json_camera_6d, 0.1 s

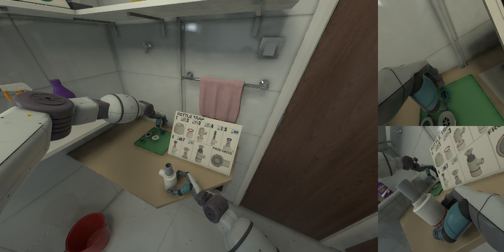R -92 306 671, -95 20 25, 10 -56 82, 58, tips 22 19 153, 31 96 155, 7 98 155. L -213 14 989, 1 82 57, -33 54 -77, 43, tips 21 -26 153, 33 -89 154, 9 -90 154. Base. Camera 661, 0 -82 -57
{"right": {"position": [-0.092, 0.306, 0.671], "rotation": [-0.303, -0.803, -0.513, 0.101, -0.562, 0.821], "gripper": 0.058, "thumb": [0.022, 0.019, 0.153], "index": [0.031, 0.096, 0.155], "middle": [0.007, 0.098, 0.155]}, "left": {"position": [-0.213, 0.014, 0.989], "rotation": [0.943, 0.183, -0.279, -0.334, 0.537, -0.775], "gripper": 0.043, "thumb": [0.021, -0.026, 0.153], "index": [0.033, -0.089, 0.154], "middle": [0.009, -0.090, 0.154]}, "base": [0.000, 0.000, 0.000]}

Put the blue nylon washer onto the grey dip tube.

{"right": {"position": [-0.091, 0.306, 0.672], "rotation": [-0.305, -0.800, -0.516, 0.103, -0.566, 0.818], "gripper": 0.043, "thumb": [0.022, 0.055, 0.144], "index": [0.030, 0.073, 0.150], "middle": [0.007, 0.085, 0.151]}, "left": {"position": [-0.215, 0.019, 1.000], "rotation": [0.953, 0.170, -0.252, -0.304, 0.545, -0.781], "gripper": 0.046, "thumb": [0.021, -0.025, 0.153], "index": [0.033, -0.091, 0.154], "middle": [0.009, -0.091, 0.155]}, "base": [0.000, 0.000, 0.000]}
